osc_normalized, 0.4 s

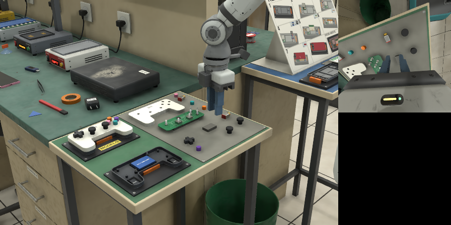R 467 325 50, -1 0 -100, -100 3 1, 25. Camera -395 972 569, 78 -45 -44, -51 -86 -3

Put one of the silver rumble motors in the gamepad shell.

[0.081, -0.277, -0.080, 0.004, 0.013, 0.354, 0.55]
